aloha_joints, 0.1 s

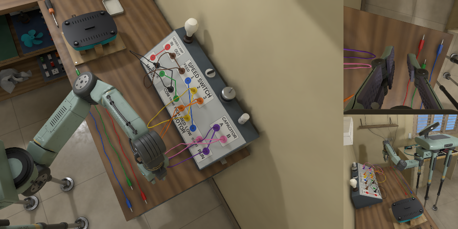R joints -33 103 61 108 -113 -100 -6, 614 -206 161, 3 -20 -98, -97 -22 2, 21. Torso joints 557. Base. Camera 531 -303 1008, 26 31 -91, 88 -46 10
[-0.581, 1.796, 1.065, 1.883, -1.969, -1.754, -0.098, 0.18, 0.557, 0.000, 0.000, 0.000]

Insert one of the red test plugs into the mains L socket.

[-0.581, 1.707, 1.063, 2.045, -1.950, -1.704, -0.029, 0.18, 0.557, 0.000, 0.000, 0.000]
